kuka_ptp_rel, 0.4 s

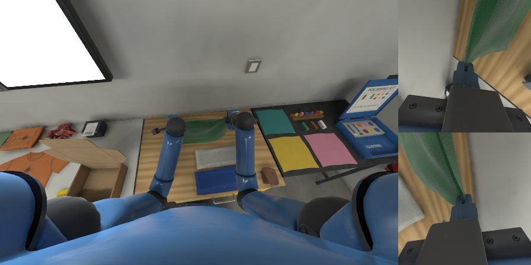R joints -6 10 124 1 -91 -91, 582 -159 1091, 68 9 -73, 72 10 68, 3. L joints -22 9 126 -28 -101 -69, 540 142 1094, 62 25 -74, -74 -12 -66, 4. Torso joints 748. Base. Head 0 56. Camera 101 0 1662, 56 0 -83, 0 -100 0

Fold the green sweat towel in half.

R: GRIP(0.4)
L: GRIP(0.9)
